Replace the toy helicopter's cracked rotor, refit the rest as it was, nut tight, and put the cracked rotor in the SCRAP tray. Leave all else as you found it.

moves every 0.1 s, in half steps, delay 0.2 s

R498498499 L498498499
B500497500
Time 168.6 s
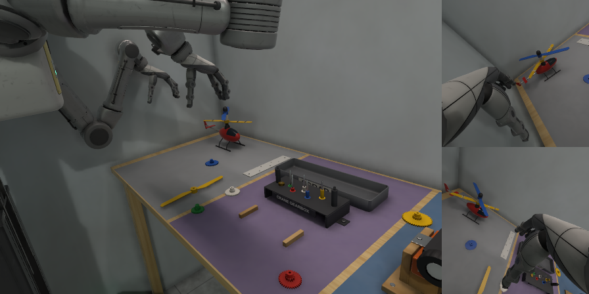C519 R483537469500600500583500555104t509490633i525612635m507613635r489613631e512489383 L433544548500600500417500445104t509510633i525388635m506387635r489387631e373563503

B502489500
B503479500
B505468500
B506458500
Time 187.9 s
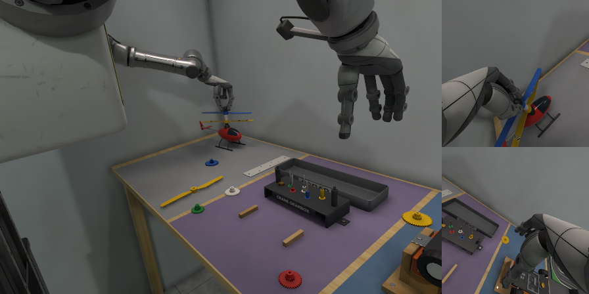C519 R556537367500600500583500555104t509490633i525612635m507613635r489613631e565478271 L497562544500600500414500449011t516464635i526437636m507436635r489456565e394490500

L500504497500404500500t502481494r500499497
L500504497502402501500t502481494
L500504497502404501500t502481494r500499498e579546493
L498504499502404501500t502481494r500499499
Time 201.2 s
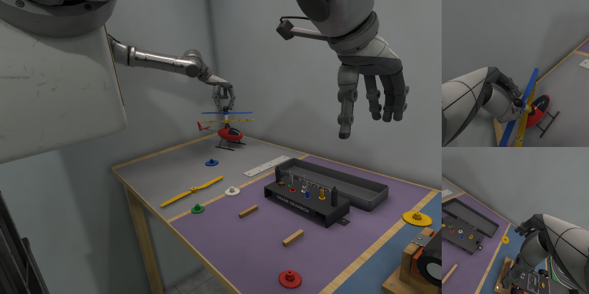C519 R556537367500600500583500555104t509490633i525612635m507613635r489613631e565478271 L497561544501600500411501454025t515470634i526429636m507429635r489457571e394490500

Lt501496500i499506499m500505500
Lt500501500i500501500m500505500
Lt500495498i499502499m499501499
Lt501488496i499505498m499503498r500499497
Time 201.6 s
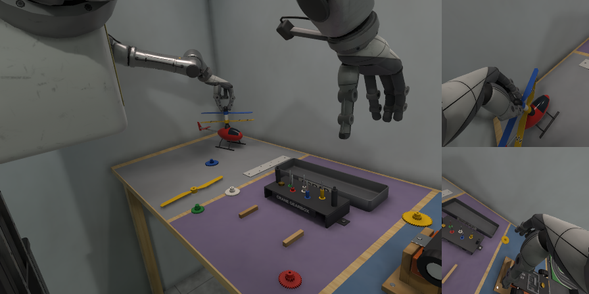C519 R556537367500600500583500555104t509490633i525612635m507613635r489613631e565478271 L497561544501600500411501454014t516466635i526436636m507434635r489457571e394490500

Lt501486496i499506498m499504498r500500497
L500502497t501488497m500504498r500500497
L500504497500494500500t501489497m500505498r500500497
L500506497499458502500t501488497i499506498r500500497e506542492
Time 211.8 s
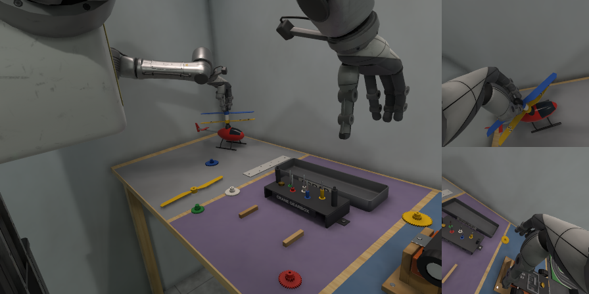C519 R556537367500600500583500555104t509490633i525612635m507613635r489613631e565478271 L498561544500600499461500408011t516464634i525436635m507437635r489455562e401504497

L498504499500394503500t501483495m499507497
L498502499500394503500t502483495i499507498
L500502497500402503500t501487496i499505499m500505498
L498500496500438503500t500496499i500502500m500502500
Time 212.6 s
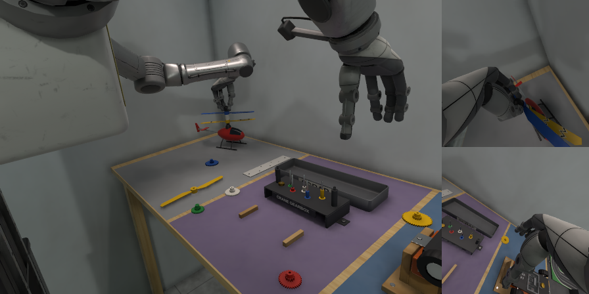C519 R556537367500600500583500555104t509490633i525612635m507613635r489613631e566478271 L498561543500600500575500434013t516465634i526436635m507437635r489453561e436515489

L498496499500508500500t500502499i500497500m500497500
L498498499500544500500t499504500i500496500m500496500e456490515
L498498499500582500500t500503500
L494498498498600499500t500501500i500499500m500498500r500501501
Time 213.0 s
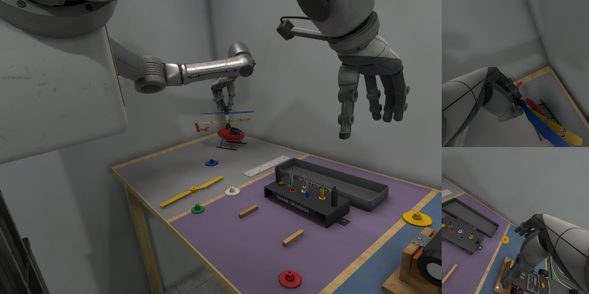C519 R556537367500600500583500555104t509490633i525612635m507613635r489613631e565478271 L498561543500600500575500433017t516467634i526434635m507435635r489453561e436515489

L494498498498606499500i500499500m500497500r500502505e391472524
L497498497500606497500m500497500r500503507
L498498499500606497500r500502507
L498498499498606499500i500499500r500501505e417452512
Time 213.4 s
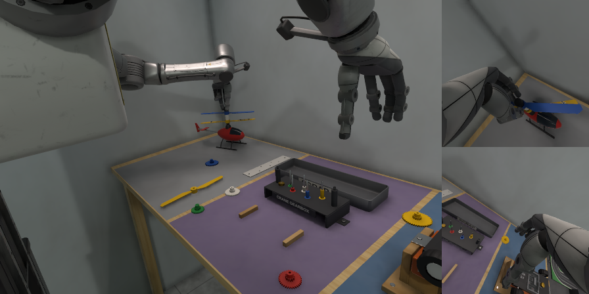C519 R556537367500600500583500555104t509490633i525612635m507613635r489613631e565478271 L498561543499600500526500403022t515470634i526431635m507432635r489454561e415511495

L497496497498606499500r500500503
L497496497498604496500r500500502
L498494499498596496500
L500492500501562496500
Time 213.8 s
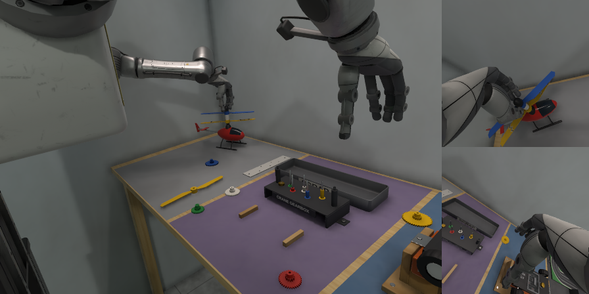C519 R556537367500600500583500555104t509490633i525612635m507613635r489613631e565478271 L498561543498600500442499419024t515470634i526430635m507429635r489457570e398501498

hold
L498496499500504497500
hold
hold
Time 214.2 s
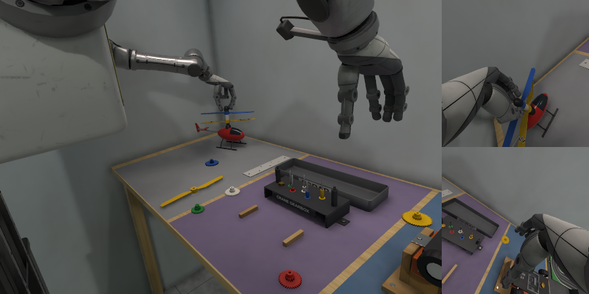C519 R556537367500600500583500555104t509490633i525612635m507613635r489613631e565478271 L498561543500600501412500453024t515470634i526429635m507429635r489457571e394494499

L498498499
L501500498m500502500
Lt501496501i500503501m500505500
hold
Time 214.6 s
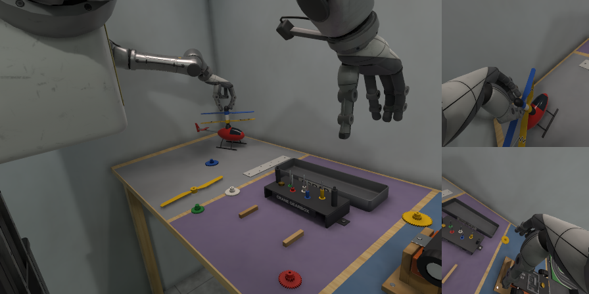C519 R556537367500600500583500555104t509490633i525612635m507613635r489613631e565478271 L498561544501600500411501454024t515470634i526429635m507429635r489457571e394493499

Lt501496500i500504500m500505500
Lt501494500i500506500m500505500
Li500506500m500502500
Lt500500499i500506500m500500499
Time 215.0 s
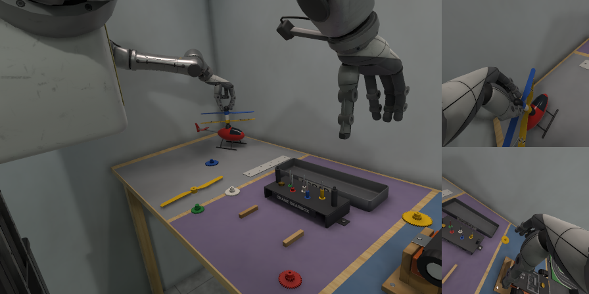C519 R556537367500600500583500555104t509490633i525612635m507613635r489613631e565478271 L498561544501600500411501454016t516466635i526433636m507435636r489457571e394494499

Lt501495498i499502499m500503498
Lt501489497i499504498m499507498r500500498
Lt502484496i499505498m499508498r500500497
Lt501485496r500500497
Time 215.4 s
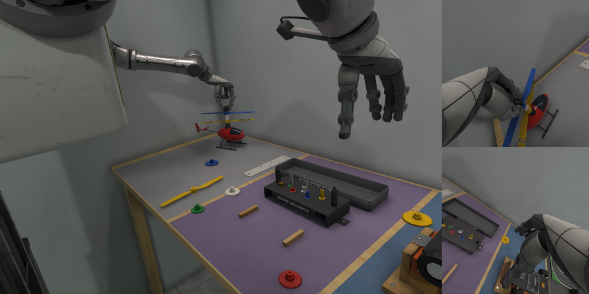C519 R556537367500600500583500555104t509490633i525612635m507613635r489613631e565478271 L498561544501600500411501454013t516465634i526437636m507435635r489457571e394494499

L498500499t501487496r500500497
L500504497499494502500t501488496i498507497r500500497
L500506497499458502500t501488496r500500497
L500504497499418502500t501485495m500506497r500499497
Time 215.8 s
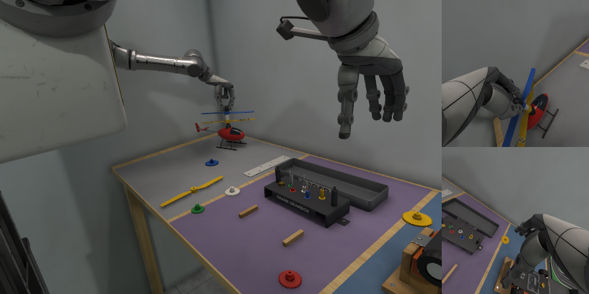C519 R556537367500600500583500555104t509490633i525612635m507613635r489613631e565478271 L498561544501600500411501454010t516463634i526436636m506437636r489457567e394494499

L500504497502398501500t501484495i498507498m500507497r500499497
L500504497502394501500t501482494i498508497r500499497
L500504497502394501500t501482494m500507497
L498504499502394501500t501483494r500499498
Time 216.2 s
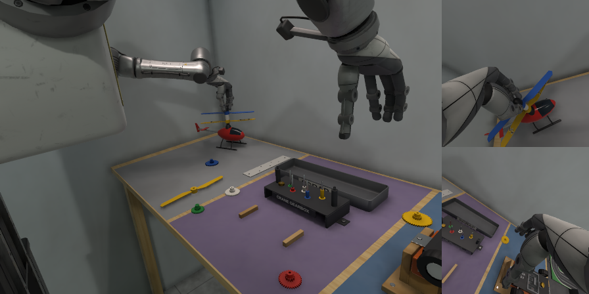C519 R556537367500600500583500555104t509490633i525612635m507613635r489613631e565478271 L498562544500600500453500412010t516463634i526437635m506437635r489456563e398502497

L498504499502394501500t501482495
L498504499500394503500t501482494r500498499
L500502497500394503500t501482494
L500502497500402503500t500487496i499506498m500505498e619508469
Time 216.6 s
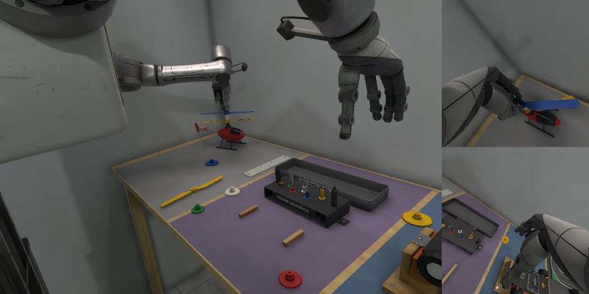C519 R556537367500600500583500555104t509490633i525612635m507613635r489613631e566478271 L498562544501600500529499404010t516463634i526437635m507438635r489455561e416513494

L498500496500436503500t500496499i500502499m500502499r500501500
L498498496t500501500i499500500m500501500
L495496496i499500500m500500499
L497494497t500501500i500499500
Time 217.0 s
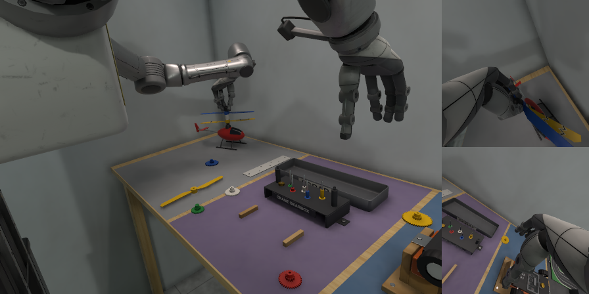C519 R556537367500600500583500555104t509490633i525612635m507613635r489613631e566478271 L498561544500600500575500434011t516463634i526436635m507437635r489454560e436516489

Lt500501500m500499500
L498496499500506500500t500502499i500497499m500497500
L498496499500542500500t499505500i500494500m500492500r500501503
L498498499500582500500i500494500m500492500r500501506
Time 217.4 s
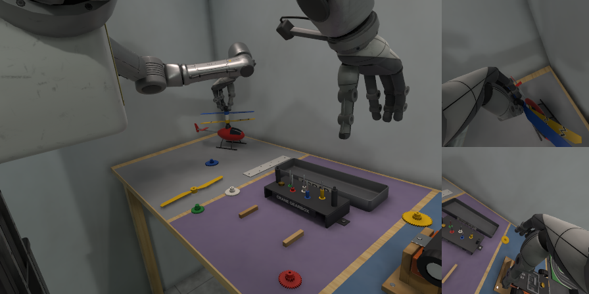C519 R556537367500600500583500555104t509490633i525612635m507613635r489613631e565478271 L498561544500600500576500435015t516466635i526435635m507436635r489454560e437516488

L494498498500602500500t500503500i500497500m500495500r500501506e392482530
L494498498498606499500m500499500r500501506
L497498497498606499500i500500501m500501500r500501505
L500498497500606497500e403456516
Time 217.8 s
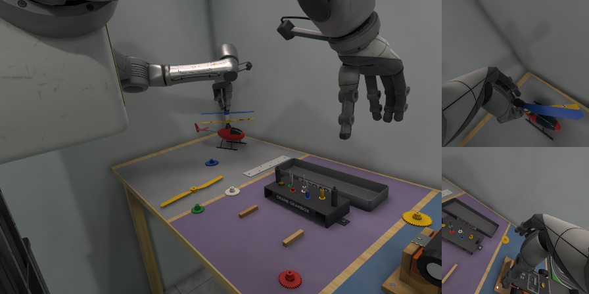C519 R556537367500600500583500555104t509490633i525612635m507613635r489613631e565478271 L498561544499600500535501406026t515470634i526429635m507427635r489456566e421514493

L498498496500606497500m500501500r500500502
L498498496497606497500
L497498497497604497500
L497494500498598496500
